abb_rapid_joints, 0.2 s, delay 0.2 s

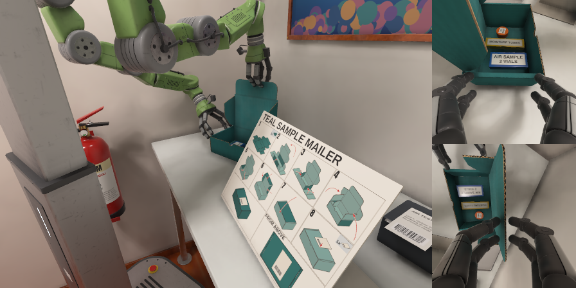R joints -4 3 80 25 38 -117 47, 613 -170 285, 21 -1 -98, 98 -7 21, 13, tips 18 -13 147, 18 16 146, -18 16 146, -18 -16 146. L joints -4 12 44 14 69 -90 13, 539 -2 75, -4 -66 -75, -100 7 -1, 105, tips 19 60 146, 18 -60 147, -18 -60 147, -18 60 147. Torso joints 822. Base. Camera -257 -682 490, 68 60 -42, 64 -77 -7
T_ROB_R: MoveAbsJ [-3.5,2.9,79.8,24.6,38.1,-117.3,46.6], vmax, fine, tool0;
T_ROB_R: g_MoveTo 12.6;
T_ROB_R: Set_thumb [18.5,-12.9,146.6];
T_ROB_R: Set_index [18.4,15.7,146.2];
T_ROB_R: Set_middle [-18.4,15.9,146.3];
T_ROB_R: Set_ring [-18.4,-16.1,146.1];
T_ROB_L: MoveAbsJ [-4.2,12.4,43.7,14.5,69.4,-89.5,12.9], vmax, fine, tool0;
T_ROB_L: g_MoveTo 104.5;
T_ROB_L: Set_thumb [18.7,60.2,146.3];
T_ROB_L: Set_index [18.4,-60.3,146.6];
T_ROB_L: Set_middle [-18.4,-59.7,147.0];
T_ROB_L: Set_ring [-18.4,59.7,146.6];
Set_torso [822.0];
Set_base [0.0,0.0,0.0];

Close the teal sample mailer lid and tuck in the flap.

T_ROB_R: MoveAbsJ [-3.5,3.3,79.1,24.5,37.8,-116.7,46.2], vmax, fine, tool0;
T_ROB_R: g_MoveTo 0.0;
T_ROB_R: Set_thumb [18.5,-4.8,146.7];
T_ROB_R: Set_index [18.4,9.5,146.2];
T_ROB_R: Set_middle [-18.4,9.7,146.3];
T_ROB_R: Set_ring [-18.4,-9.9,146.1];
T_ROB_L: MoveAbsJ [-4.8,13.2,41.8,14.3,67.8,-88.5,12.1], vmax, fine, tool0;
T_ROB_L: g_MoveTo 89.4;
T_ROB_L: Set_thumb [14.7,55.2,148.2];
T_ROB_L: Set_index [18.4,-53.4,148.6];
T_ROB_L: Set_middle [-18.4,-60.0,146.9];
T_ROB_L: Set_ring [-18.4,60.0,147.1];
Set_torso [821.1];
Set_base [0.1,0.0,0.0];
